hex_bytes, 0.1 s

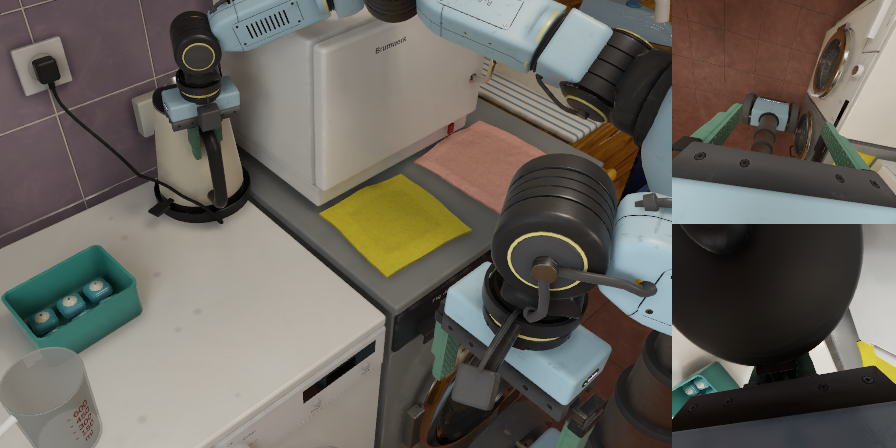R -215 659 917, -6 99 13, 89 0 46, 24. L 139 486 307, 0 100 0, -66 0 76, 110. Camera 812, 0 67 74, 100 -1 0

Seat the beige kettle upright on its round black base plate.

7FC7FF8278077A67FB6BE800800800800800800000
